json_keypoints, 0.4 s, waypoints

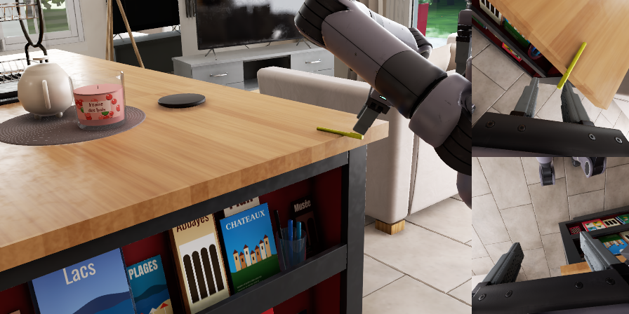R 314 -172 1035, 0 0 -100, 0 100 0, 94. L 461 19 924, 55 4 -83, 51 -80 31, 38. Camera -361 941 1272, 78 -54 -33, -59 -81 -5
{"right": {"points": [314.2, -172.0, 1154.9, 314.2, -229.1, 1034.9, 314.2, -115.1, 1034.9]}, "left": {"points": [394.6, 14.5, 1023.6, 475.8, -4.7, 932.6, 445.9, 42.2, 914.8]}}

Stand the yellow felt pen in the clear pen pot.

{"right": {"points": [314.2, -172.1, 1154.8, 314.2, -229.1, 1034.8, 314.2, -115.1, 1034.8]}, "left": {"points": [401.6, -13.7, 1017.7, 468.9, -34.6, 916.1, 458.7, 24.5, 914.9]}}
